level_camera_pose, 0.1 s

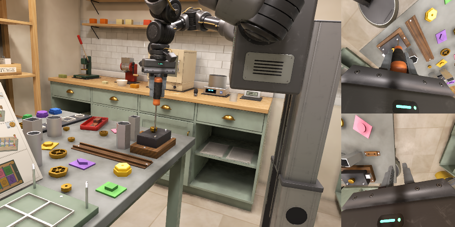R -60 205 1241, 0 100 0, 21 0 98, 24. L -38 154 905, 0 100 0, -95 0 -30, 29. Base. Camera 388, 2 24 97, 100 -7 0
R485551560500600500521500598024 L490539476500600500405500470029 B500500500

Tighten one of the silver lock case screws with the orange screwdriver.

L491539477500600501405500469000
